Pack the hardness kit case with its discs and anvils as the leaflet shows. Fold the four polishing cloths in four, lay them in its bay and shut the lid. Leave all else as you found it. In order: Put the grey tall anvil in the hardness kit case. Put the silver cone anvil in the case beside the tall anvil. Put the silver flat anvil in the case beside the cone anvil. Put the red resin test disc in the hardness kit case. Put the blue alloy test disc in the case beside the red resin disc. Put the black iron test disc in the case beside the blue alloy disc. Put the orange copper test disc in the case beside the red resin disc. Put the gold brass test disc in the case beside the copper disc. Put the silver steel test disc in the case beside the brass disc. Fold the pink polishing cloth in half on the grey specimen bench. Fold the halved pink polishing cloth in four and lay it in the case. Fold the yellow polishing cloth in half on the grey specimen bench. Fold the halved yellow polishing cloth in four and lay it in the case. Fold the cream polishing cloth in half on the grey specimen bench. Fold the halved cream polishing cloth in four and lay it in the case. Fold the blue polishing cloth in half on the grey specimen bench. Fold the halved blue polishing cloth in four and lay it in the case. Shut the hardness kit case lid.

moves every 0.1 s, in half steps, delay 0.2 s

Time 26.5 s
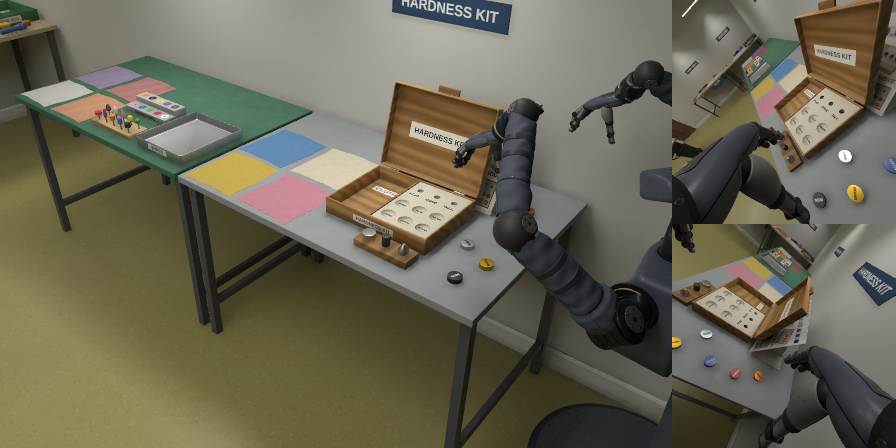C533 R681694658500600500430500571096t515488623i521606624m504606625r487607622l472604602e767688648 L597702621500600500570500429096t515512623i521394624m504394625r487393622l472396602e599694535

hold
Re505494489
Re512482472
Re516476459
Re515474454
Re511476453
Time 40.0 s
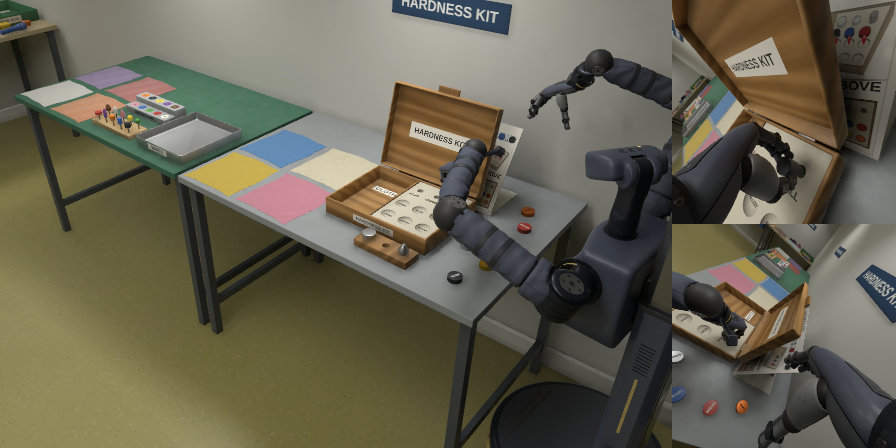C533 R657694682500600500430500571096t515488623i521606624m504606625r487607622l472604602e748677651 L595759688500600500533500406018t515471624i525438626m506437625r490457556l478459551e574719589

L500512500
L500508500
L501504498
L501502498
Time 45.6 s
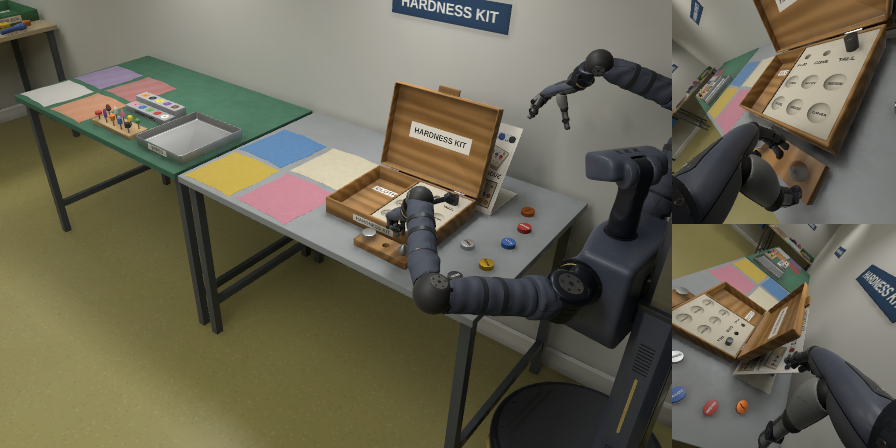C533 R657694682500600500430500571096t515488623i521606624m504606625r487607622l472604602e748677650 L550764628500600500533500406054t515488624i524419625m507419625r490460566l478461559e556732527

L500532500
L500526500
L500518500
hold
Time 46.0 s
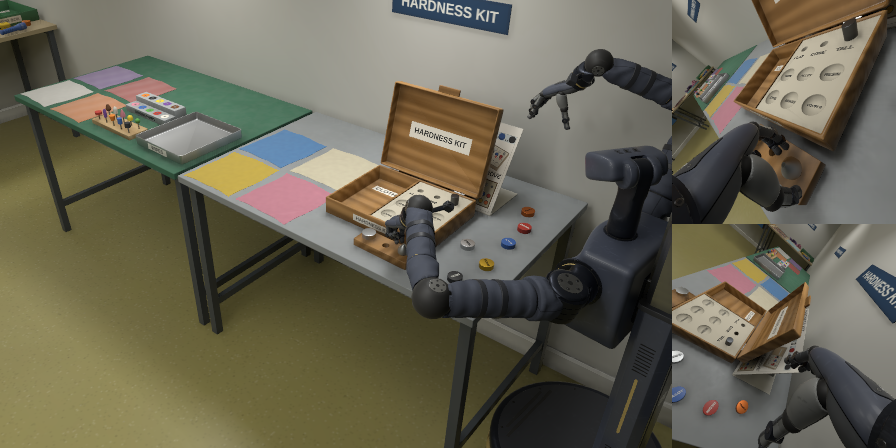C533 R657694682500600500430500571096t515488623i521606624m504606625r487607622l472604602e748677650 L549771628500600500533500406054t515488624i524419625m507419625r490460566l478461559e556735526

hold
hold
Lt500495500i500505500m500505500
L500500500
Lt500495500i500505500m500505500
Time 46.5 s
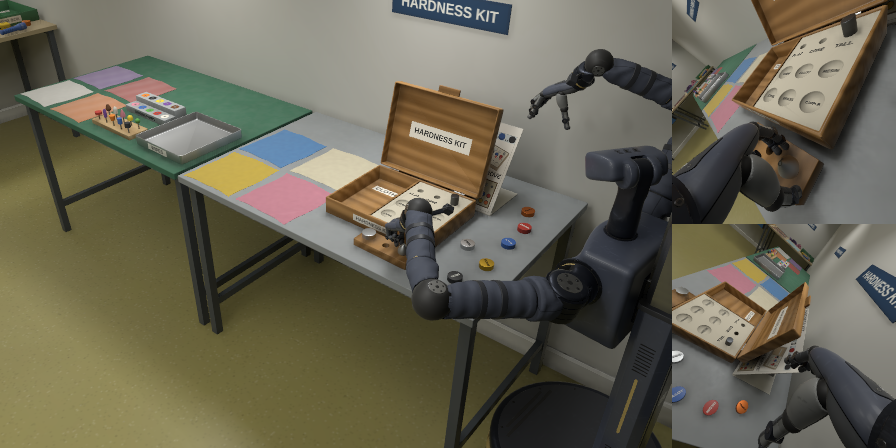C533 R657694682500600500430500571096t515488623i521606624m504606625r487607622l472604602e748677650 L550773628500600500533500406053t515487624i524419625m507419625r490460566l478461559e556736526

Lt500496500i500504500m500505500
Lt500496500i500504500m500505500
Lt499496500i500504500m500505500
Lt499496500i500504500m500505500
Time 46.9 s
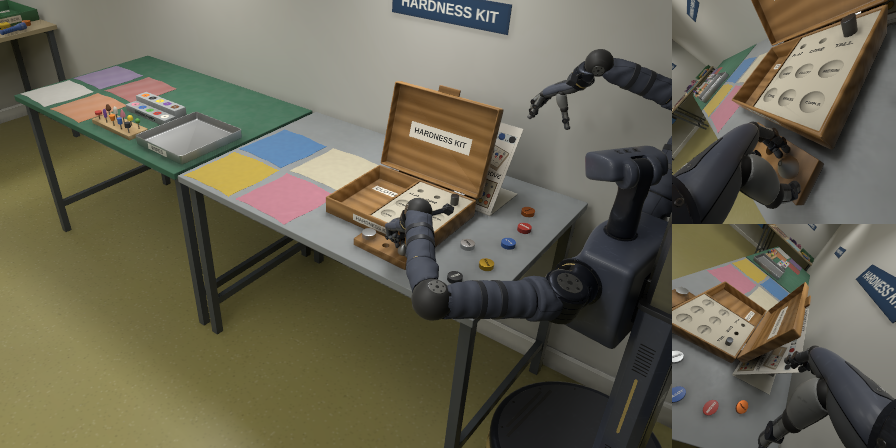C533 R657694682500600500430500571096t515488623i521606624m504606625r487607622l472604602e748677650 L549773628500600500533500406040t516481624i524426625m506426625r490460566l478461559e556736526

Lt500496500i500504500m500505500
Lt500495500i500504500m500505500
Lt500495500i500504500m500499500
Lt500500499i500501500
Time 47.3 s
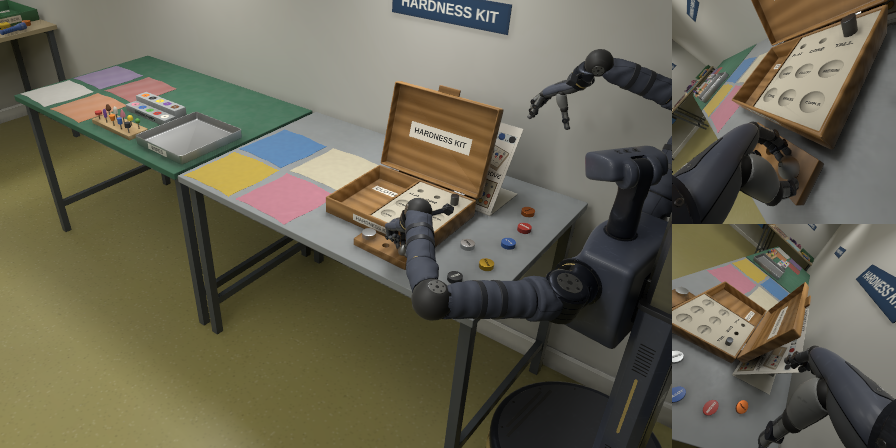C533 R657694682500600500430500571096t515488623i521606624m504606625r487607622l472604602e748677650 L549773628500600500533500406030t515476625i524431625m506432626r490460566l478461559e556736526

Lt501492498i499503499m500505498r500500499
Lt501484496i499506498m499509497r500500497l501499498
Lt501486497l501499497
Lt501484496i499507499m500508498r500500497
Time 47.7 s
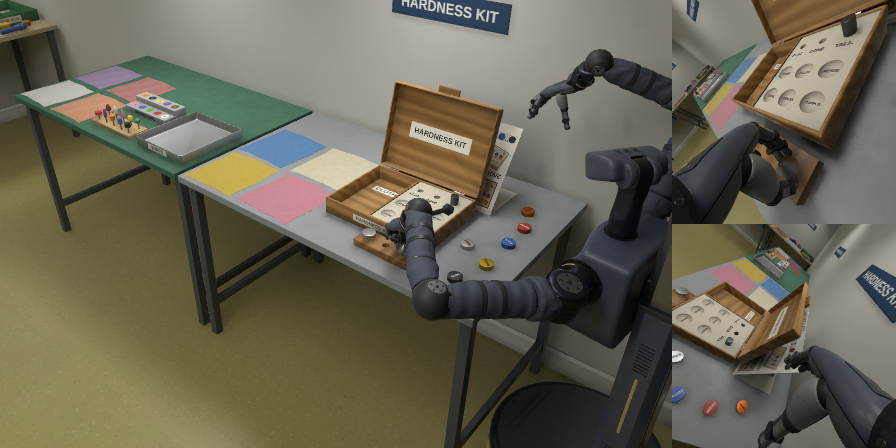C533 R657694682500600500430500571096t515488623i521606624m504606625r487607622l472604602e748677650 L549773628500600500533500406028t515475624i524432625m507432625r490460566l478461559e556736526

Lr500500497l501500498
Lr500500497l500500498
Li499507498r500500497l500500498
hold
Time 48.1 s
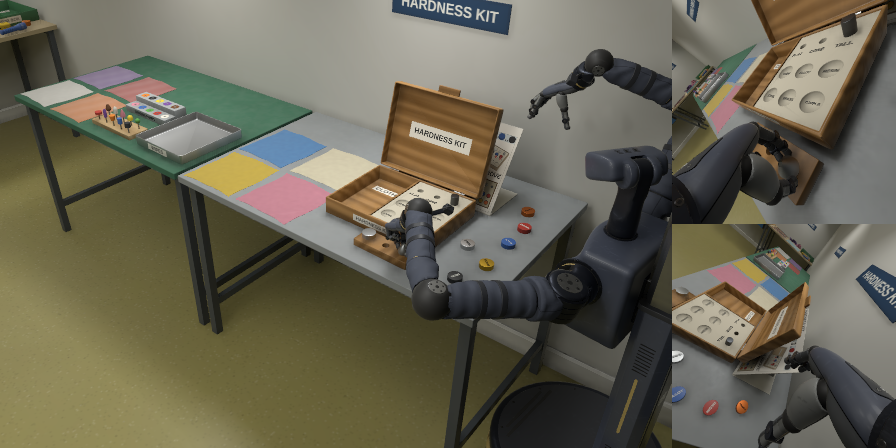C533 R657694682500600500430500571096t515488623i521606624m504606625r487607622l472604602e748677650 L549773628500600500533500406027t515474624i524432625m506432625r490460562l479460556e556736526

L500494500r500499497l500499498e501488502
L500482500
L500462500t501484496m499509497l500499498
L502446501t501485496m499508497r499499498
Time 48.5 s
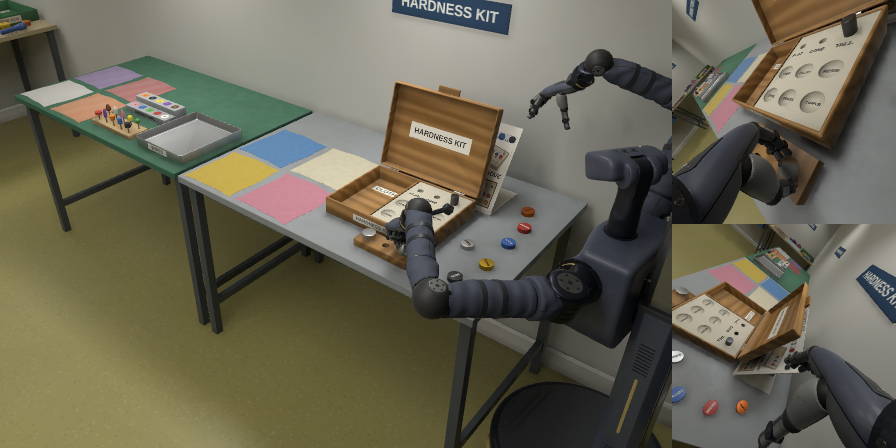C533 R657694682500600500430500571096t515488623i521606624m504606625r487607622l472604602e748677651 L549771628500600500533500406027t515474624i524432625m507432625r490459558l479459553e556734526

L503434505t501484496l500499499
L507428512t502481495i499508498m500509497r500499499l500499499
L515438529t502479494i499510497m500510496r500498499
L524458548t502478493m500511496
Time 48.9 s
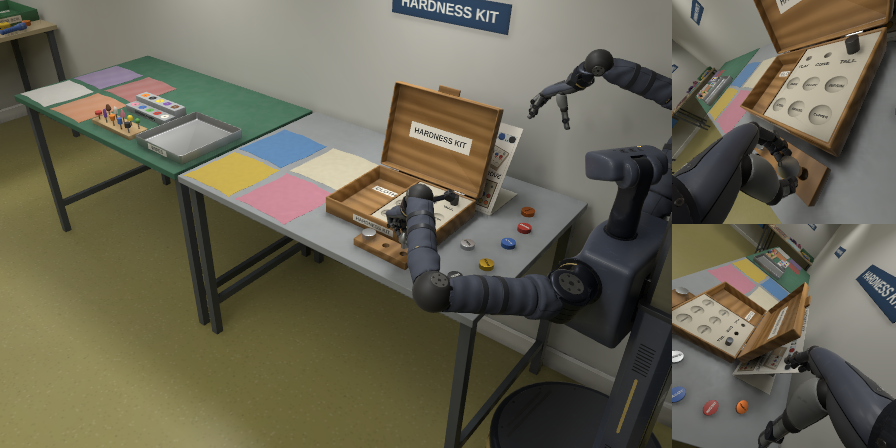C533 R657694682500600500430500571096t515488623i521606624m504606625r487607622l472604602e748677651 L550761629500600500533500406027t515474624i524432625m506433625r490459556l478458551e556731527

L529476565e503472563
L532490569e504476566
L534498570e506482568
L534500570e509482569
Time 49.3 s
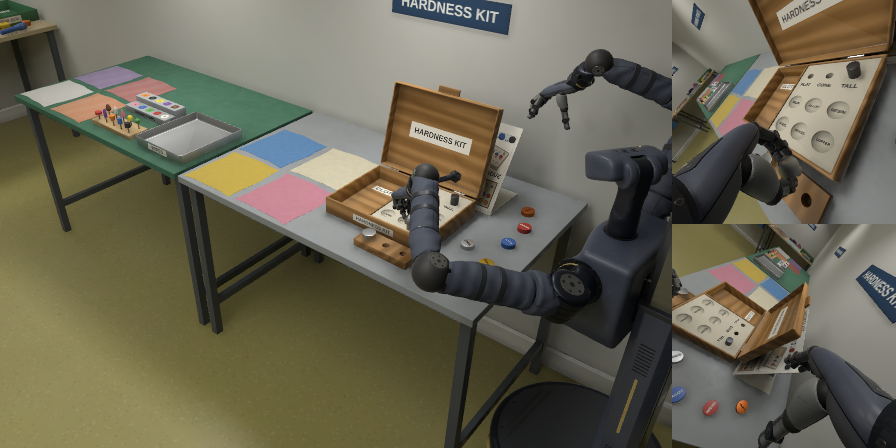C533 R657694682500600500430500571096t515488623i521606624m504606625r487607622l472604602e748677650 L555752641500600500533500406026t515474624i524432625m506433625r490457556l478458551e556725538

L534500570
L534498570
L534498570
L534498570
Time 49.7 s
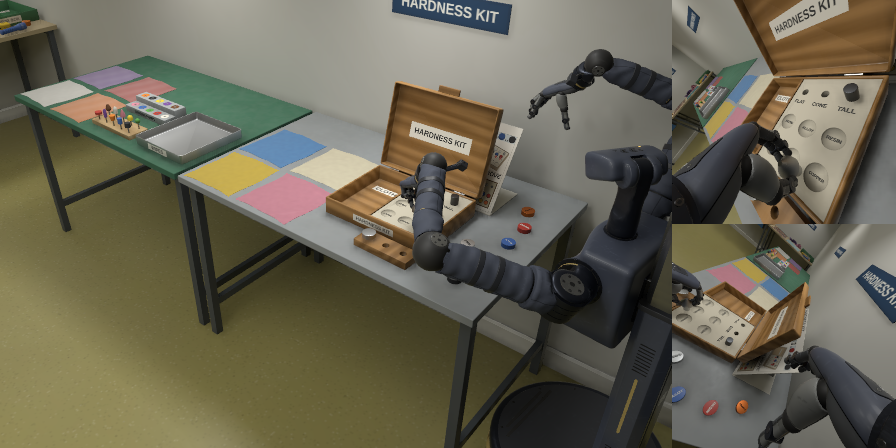C533 R657694682500600500430500571096t515488623i521606624m504606625r487607622l472604602e748677650 L562753656500600500533500406026t515474624i524432625m506432625r490457556l478458551e558722553

L534498570
L534498570
L532498569e533490568
L532498569e537490567
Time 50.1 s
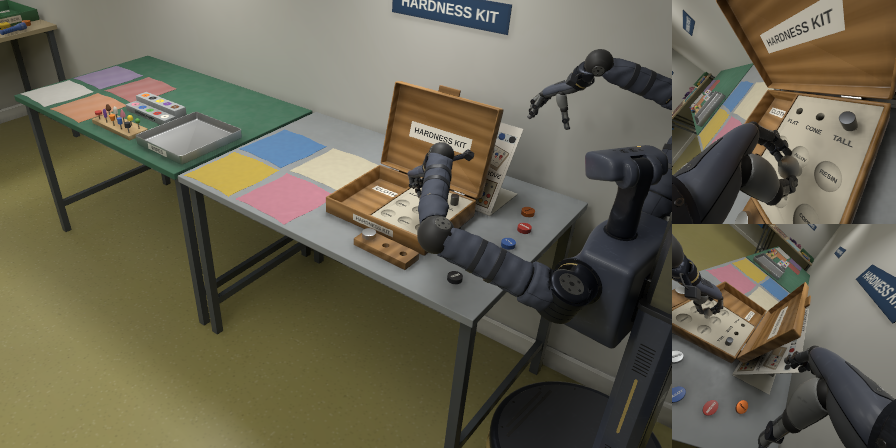C533 R657694682500600500430500571096t515488623i521606624m504606625r487607622l472604602e748677650 L569752672500600500533499406026t515474624i524432625m506432625r490457556l478458551e562720569

L534498570e541496566
L534500570t501479494e545500567
L531506565
L528516554
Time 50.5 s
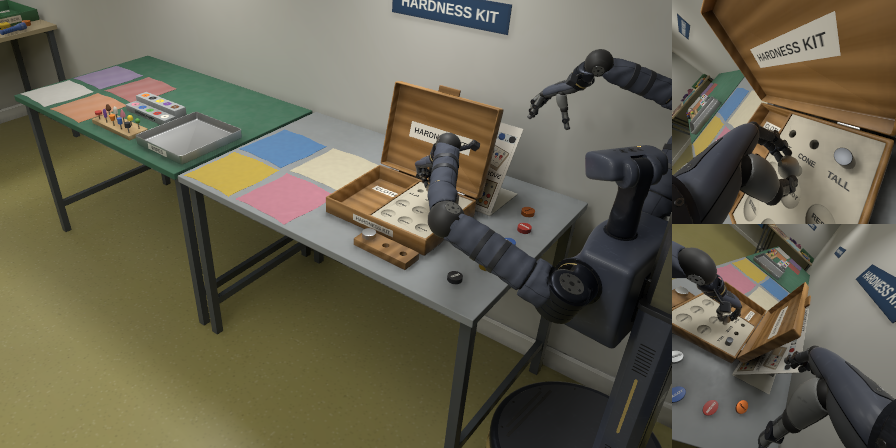C533 R657694682500600500430500571096t515488623i521606624m504606625r487607622l472604602e748677650 L576752687500600500533500406026t515474624i524432625m506432625r490457556l478458551e570719584

L523524536
L515524519
L508518509
hold
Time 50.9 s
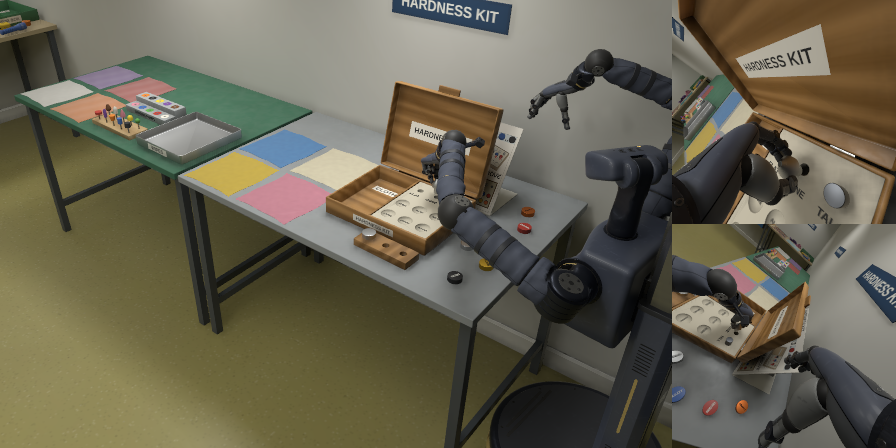C533 R657694682500600500430500571096t515488623i521606624m504606625r487607622l472604602e748677650 L582756698500600500533500406026t515474624i524433625m506433625r490457556l478458551e578721595

hold
hold
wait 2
L501496498
hold
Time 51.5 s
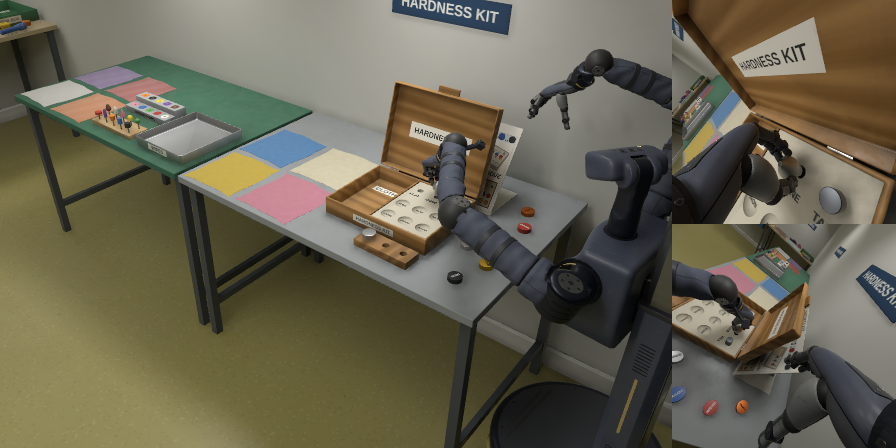C533 R657694682500600500430500571096t515488623i521606624m504606625r487607622l472604602e748677651 L583758698500600500533500406026t515474624i524433625m506433625r490457556l478458551e578722596

hold
hold
L500502500
L500504500
L500508500
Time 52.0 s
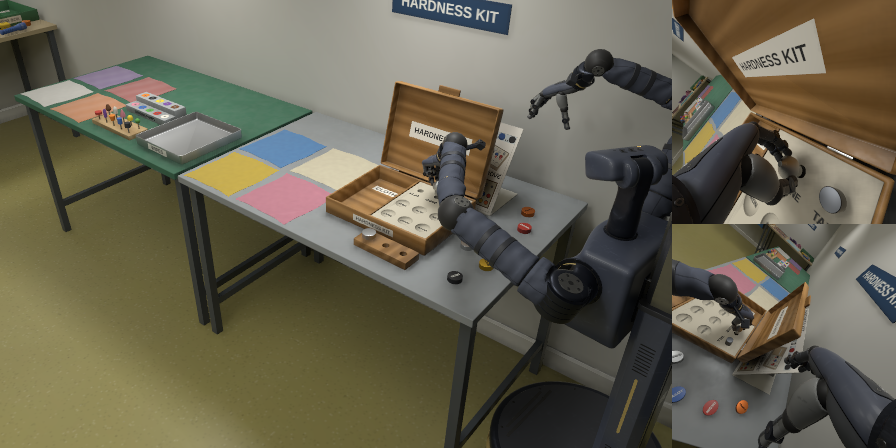C533 R657694682500600500430500571096t515488623i521606624m504606625r487607622l472604602e748677651 L583758698500600500533500406026t515474624i524433625m506433625r490457556l478458551e578722596

L500512500
L500514500
L500514500
L501516498
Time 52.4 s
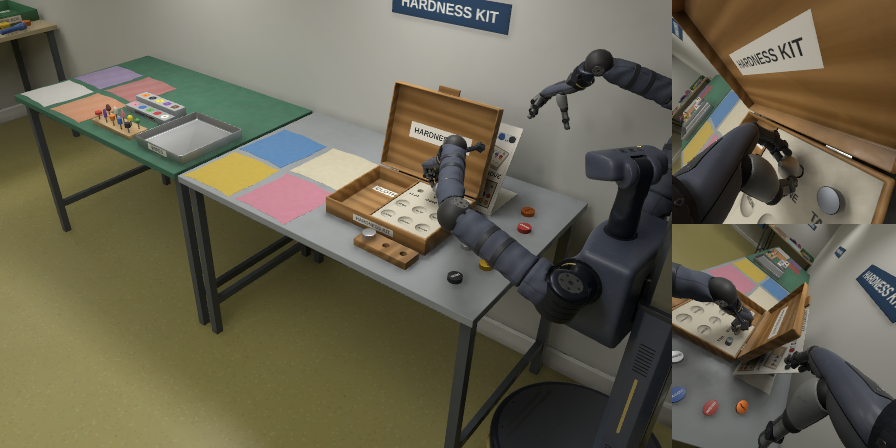C533 R657694682500600500430500571096t515488623i521606624m504606625r487607622l472604602e748677651 L583761698500600500533500406026t515474624i524433625m506433625r490457556l478458551e578723596

L501516498
L500514500
L500510500
L500508500
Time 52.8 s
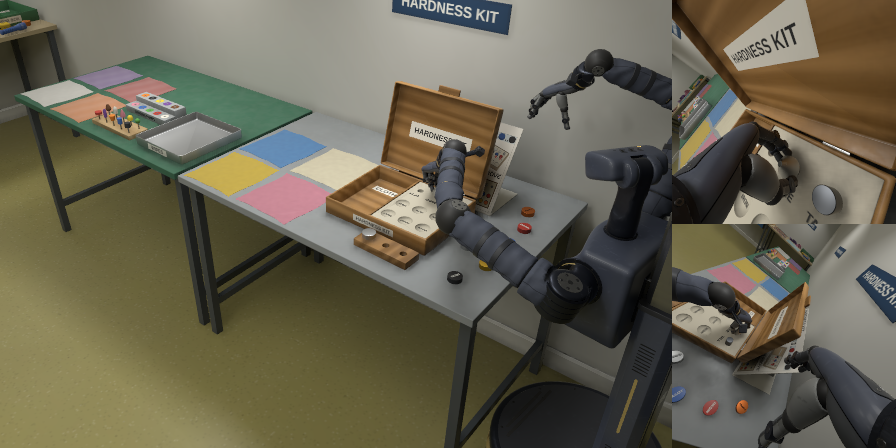C533 R657694682500600500430500571096t515488623i521606624m504606625r487607622l472604602e748677651 L583764698500600500533500406026t515474624i524433625m506433625r490457556l478458551e577725596

L500506500
hold
hold
hold
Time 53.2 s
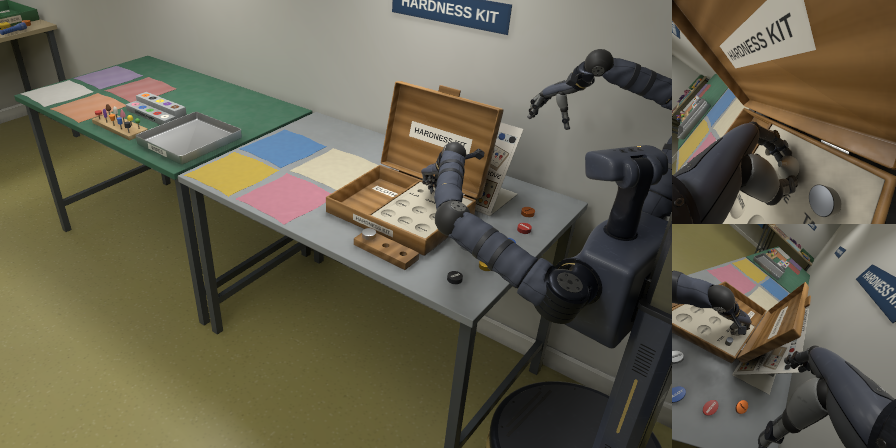C533 R657694682500600500430500571096t515488623i521606624m504606625r487607622l472604602e748677651 L583766699500600500533500406026t515474624i524433625m506433625r490457556l478458551e577726596

Lt500489498i499505499m500506498
Lt500501500i500501500m500501500
Lt500501500i500498500m500498500
Lt500502500i500497500m500497500
Lt500502500i500496500m500496500
Lt500507500i500492500m500492500r500501502l500501501
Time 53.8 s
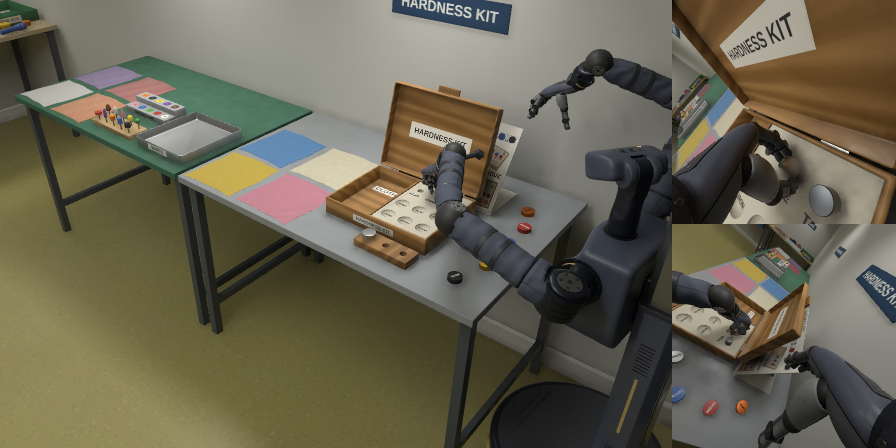C533 R657694682500600500430500571096t515488623i521606624m504606625r487607622l472604602e748677651 L583766699500600500533500406030t515477625i524432625m506432626r490457556l478458551e577726596

Lt500515500i500485500m500485500r500503503l501502505
Li500488500r500502506l500501503
Lr500501504l501501505
Ll500501504
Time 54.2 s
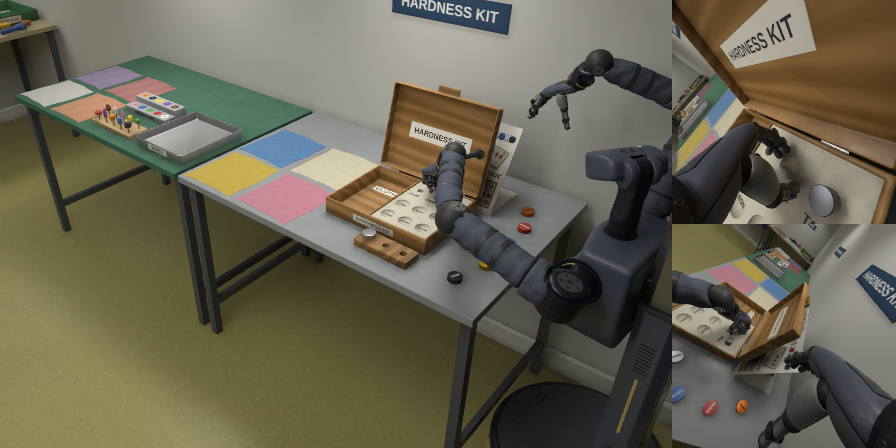C533 R657694682500600500430500571096t515488623i521606624m504606625r487607622l472604602e748677651 L583766699500600500533500406053t515487625i524419625m506419626r490459558l478460554e577726596

Lr500500502
Lr500500502l500501502
Lr500500502
Lr500500502l501500501
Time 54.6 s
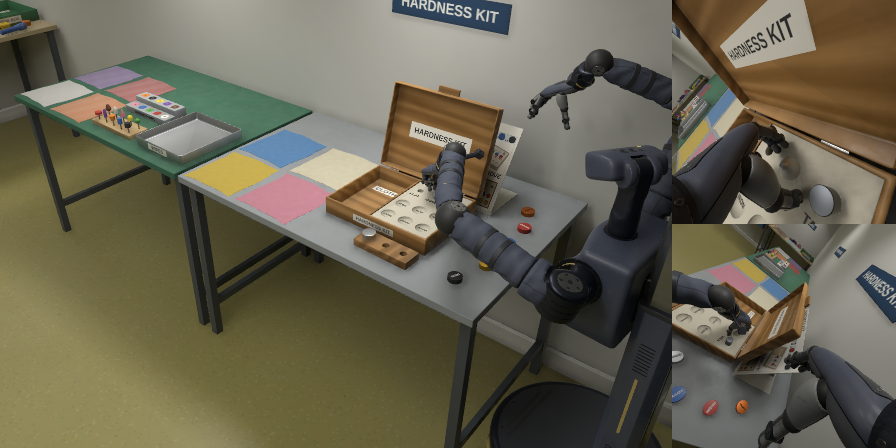C533 R657694682500600500430500571096t515488623i521606624m504606625r487607622l472604602e748677651 L583766698500600500533500406062t515492625i524415625m506415625r490460563l478461558e577726596

Lr500500502
Lr500500502
hold
L499492498
L499480498e504484499
L499460498
L497442497
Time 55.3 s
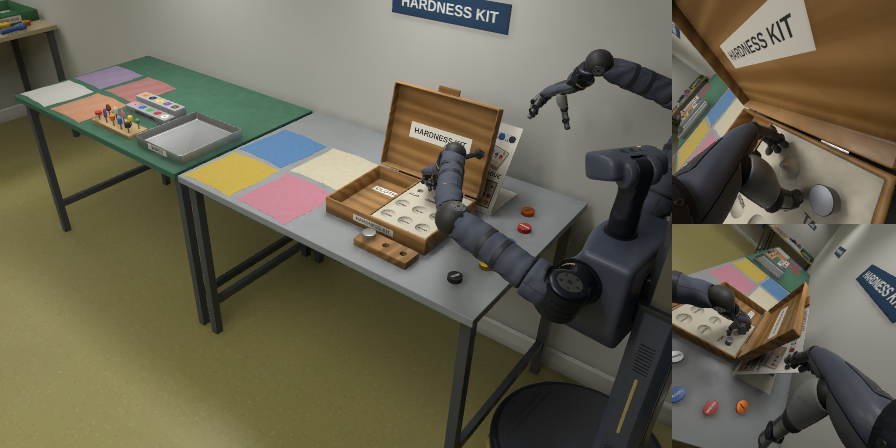C533 R657694682500600500430500571096t515488623i521606624m504606625r487607622l472604602e748677651 L583766698500600500533500406062t515492625i524415625m506415625r490460566l479461559e577726596

L480444484
L455464462
L434486446
L427498442e456500442
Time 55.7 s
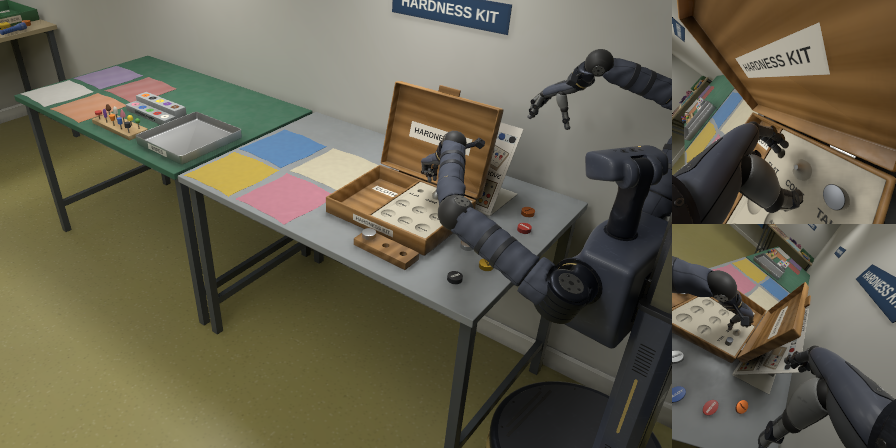C533 R658694682500600500430500571096t515488623i521606624m504606625r487607622l472604602e748677651 L581755697500600500533500406062t515492625i524415625m506415625r490460566l479461559e578721595

L429502444
L430502445
L431502443
L429502442
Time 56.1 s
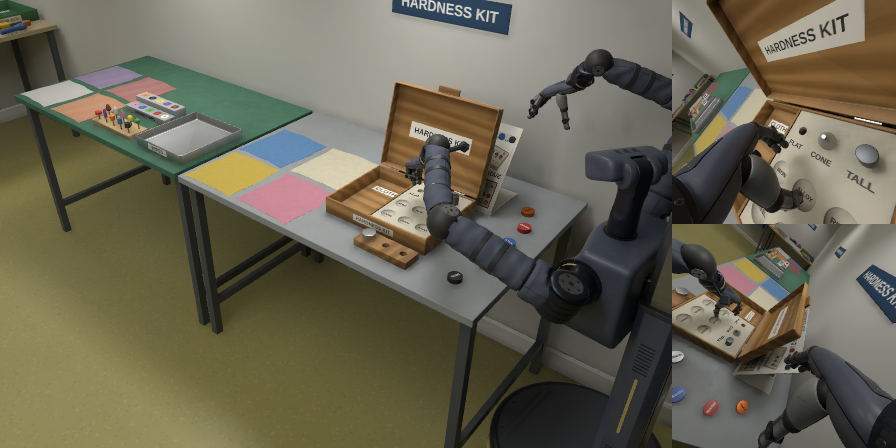C533 R657694682500600500430500571096t515488623i521606624m504606625r487607622l472604602e748677651 L566754685500600500533500406062t515492625i524415625m506415625r490460566l479461559e569721583

L429502442e474508447
L429502442e477506448
L431502443e480506453
L429504444
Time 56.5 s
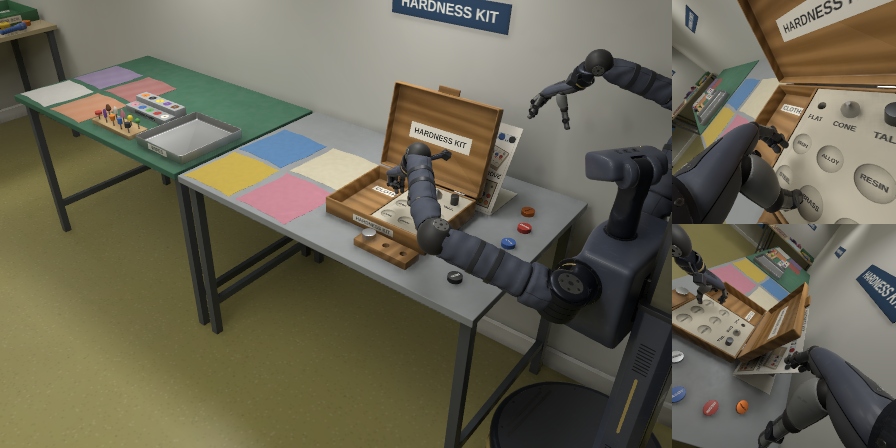C533 R657694682500600500430500571096t515488623i521606624m504606625r487607622l472604602e748677651 L549754671500600500533500406062t515492625i524415625m506415625r490460566l479461559e561724568

L429504444
L429506442
L440520449
L457540463
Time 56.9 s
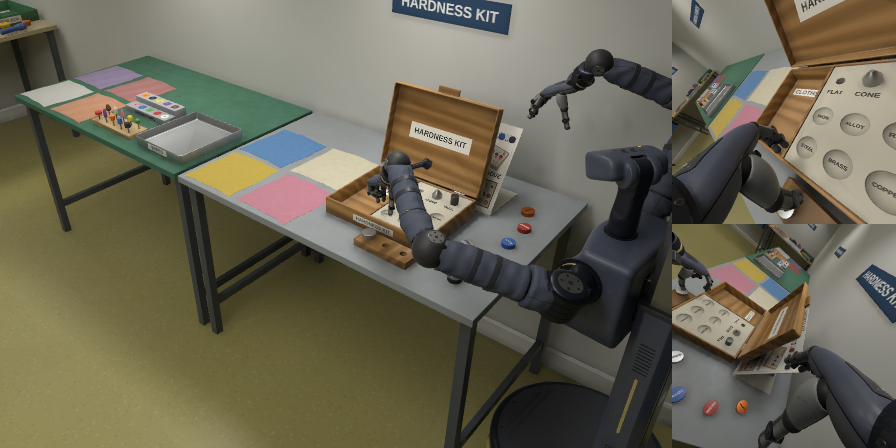C533 R657694682500600500430500571096t515488623i521606624m504606625r487607622l472604602e748677651 L535755660500600500533500406062t515492625i524415625m506415625r490460566l479461559e558726561

L473548478
L485542487
L493526494
hold
